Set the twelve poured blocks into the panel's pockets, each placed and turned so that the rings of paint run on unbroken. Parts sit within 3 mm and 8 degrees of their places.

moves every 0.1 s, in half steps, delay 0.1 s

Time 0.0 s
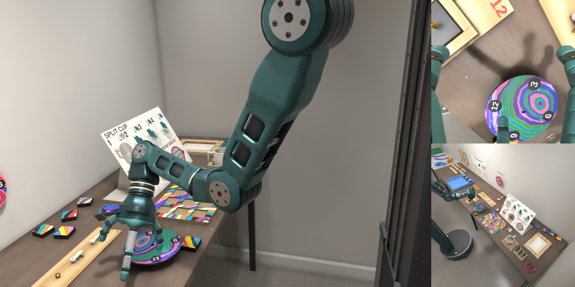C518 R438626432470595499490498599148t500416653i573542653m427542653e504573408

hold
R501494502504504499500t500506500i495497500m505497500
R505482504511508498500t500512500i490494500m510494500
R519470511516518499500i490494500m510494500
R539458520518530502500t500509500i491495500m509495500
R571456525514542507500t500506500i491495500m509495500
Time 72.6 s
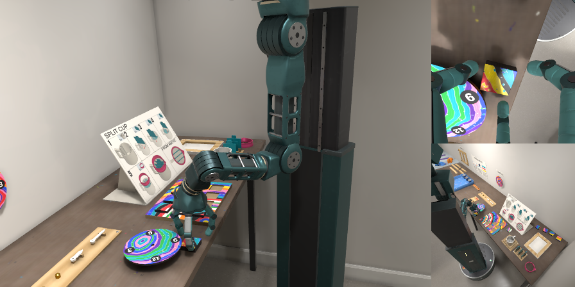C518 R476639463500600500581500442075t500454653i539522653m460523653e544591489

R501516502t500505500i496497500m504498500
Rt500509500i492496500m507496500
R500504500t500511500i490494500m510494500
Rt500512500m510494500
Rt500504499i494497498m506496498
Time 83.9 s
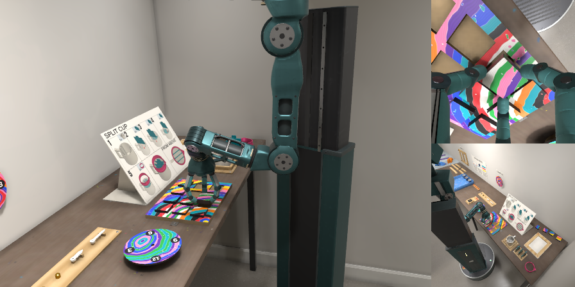C518 R482636517500600500494500400052t500466652i530517652m470517652e545591488

R497518499t500508497i488494496m513493495
R497514499i488494496
R503508501
R504504502t500510497i486493495m515491495
R504504502t500511497i485492494m516491494
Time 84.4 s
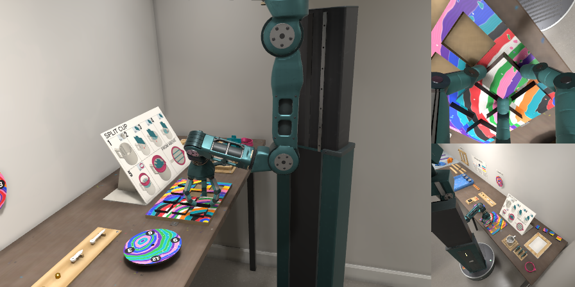C518 R481639517500600500494500400053t500466652i530517652m470517652e545591488

R504506502
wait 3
R501500502t500505499i492496498m508495498
R501498502t500499500i500500501m501500500
Ri501500500m499500500
Rt500498500i501501500m499501500
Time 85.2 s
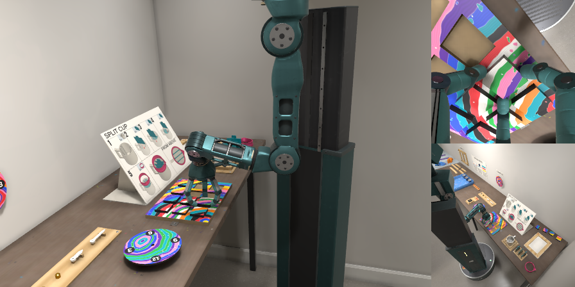C518 R482640518500600500494500400054t500466652i530518652m469518652e545591488

R500498500
R500492500
R499478498500498500500
R497460492501496502500t500498500i502501500m499501500
R489442472504488509500t500494500i505503500m496502500
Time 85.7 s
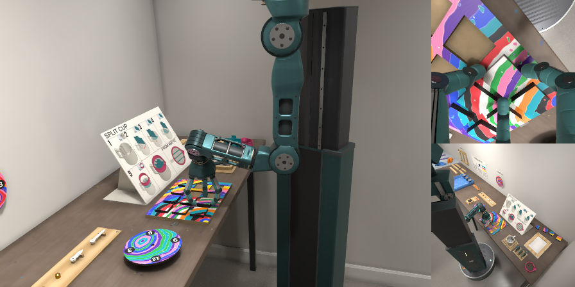C518 R482638518500600500495500400057t500464652i532518652m467519652e545591488

R476430449507480517500t500493500m496503500
R467426428510472529500i504502500
R460428414509466539500
R458438403505458540500m499501500
R462450394501454535500
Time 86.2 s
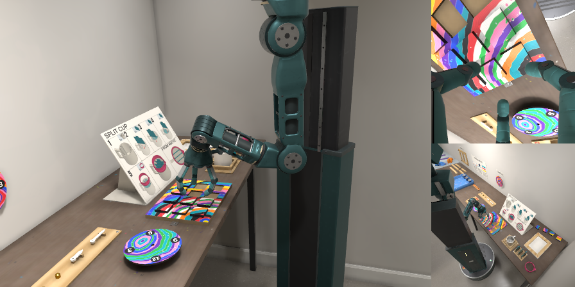C518 R475620503478597505514508401068t500457652i537521652m463521652e550591489

R468462385501452523500
R474474376500448514500
R481482372502446506500
R488484372501446502500
R492484371501446502500
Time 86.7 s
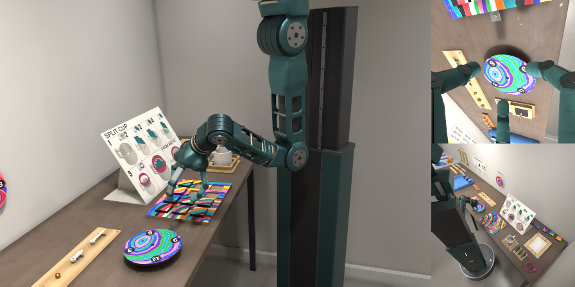C518 R467610472461592492554516417069t500457652i537521652m463521652e549591492

R496482369501448502500
R502482367501450502500
R503482369502450503500
R505482380502456503500
R508482395502462503500
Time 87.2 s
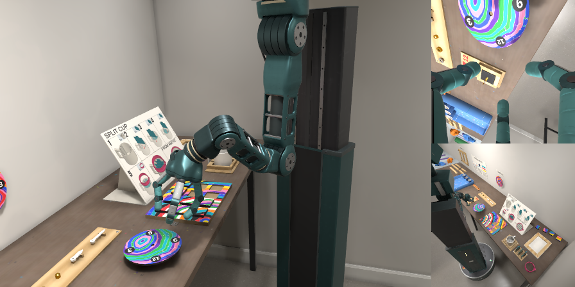C518 R467605437466591478585520451069t500457652i537521652m463521652e538591483

R508486421501472502500
R505490446499480503500
R503494472
hold
hold
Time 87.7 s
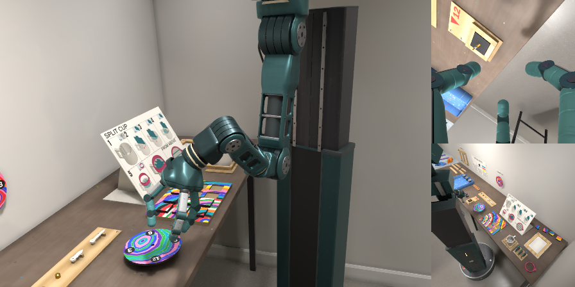C518 R468601417469591472593523472069t500457652i537521652m463521652e534590474

hold
hold
hold
B495500494
B485500484
B474501471
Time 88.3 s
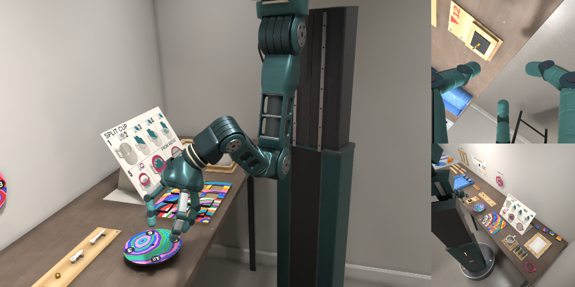C518 R468602419469591472593522471069t500457652i537521652m463521652e535590477

R505496508 B464501460
B455502452
R503496505 B446503444
R501498502 B440503436
B436504432
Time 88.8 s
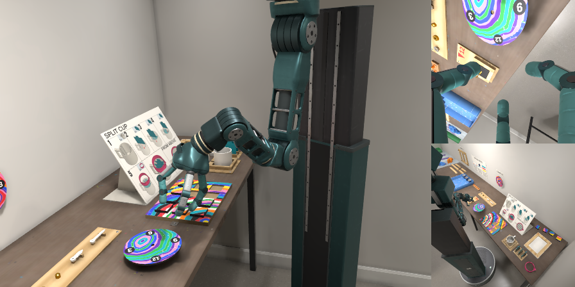C518 R471602447465591477588522457069t500457652i537521652m463521652e545590493

B433504427
B432505427
B433505428
R500500500 B435505430
B439504436
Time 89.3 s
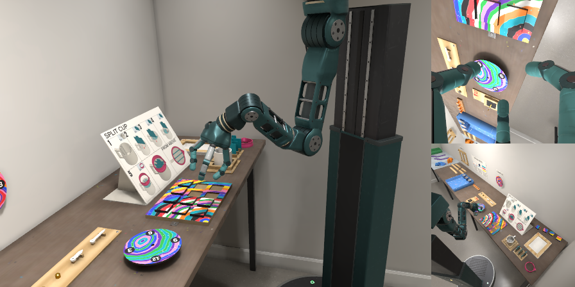C518 R487601495460591486573522435069t500457652i537521652m463521652e571590519

B444503442
B452503450
R497502495 B460502457
B470502469
R495502496 B480501480
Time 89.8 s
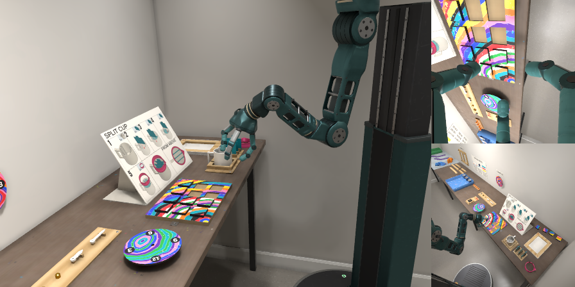C518 R509601528458591495558523421069t500457652i537521652m463521652e595590534

B491501491
R495502496 B500501491
B506501479
B509500460
R498502504 B512500444
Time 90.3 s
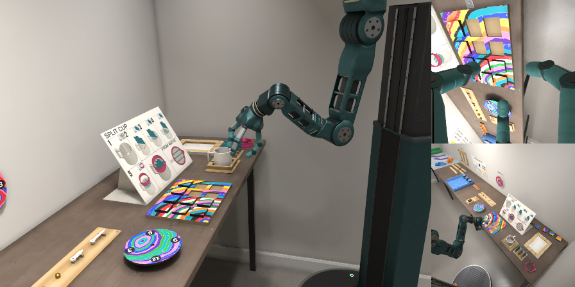C518 R513601535458591498553523418069t500457652i537521652m463521652e599590537

B514500433
B516500428
B516499428
B515500431
R500500500 B513500440
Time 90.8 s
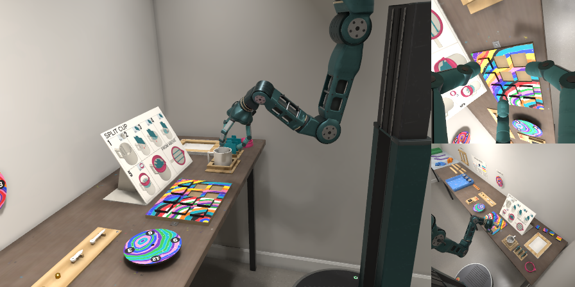C518 R506602563459591507534522409069t500457652i537521652m463521652e591590545

B511500452
B507500468
B504500485
R499498496 B506500494
B514500490
